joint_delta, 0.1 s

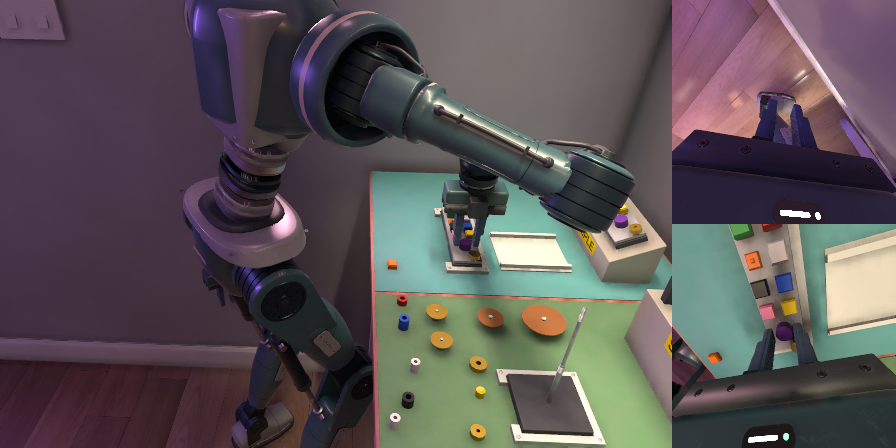R joints 63 64 -93 129 -117 77 14, 310 -235 846, 0 0 -100, 82 -58 0, 27. L joints 6 2 147 27 164 23 138, -7 320 404, -3 -1 -100, 100 1 -3, 21. Torso joints 429. Base. Camera -357 -784 1454, 45 69 -57, 84 -54 1

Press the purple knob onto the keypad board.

R510505508510514512500500 L500500500501500500500500 B500500500
